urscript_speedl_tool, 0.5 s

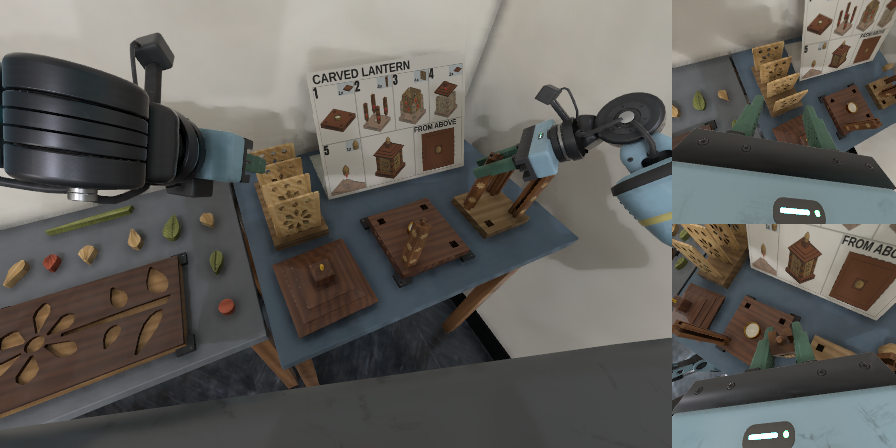R 297 374 438, -62 70 35, 50 1 86, 24. L -139 253 307, 13 70 70, 98 1 -19, 55. Base. Head -7 52. Camera 549, 0 79 62, 100 0 0

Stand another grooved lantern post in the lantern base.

speedl(in_tool([0.000, -0.077, -0.005, 0.49, 0.01, -0.49]), a=5) # right
rq_move(254) # right
speedl(in_tool([0.000, 0.000, 0.000, 0.00, 0.00, 0.00]), a=5) # left
rq_move(127) # left
set_base([0.000, 0.000, 0.000])
set_head([0.00, 0.00])
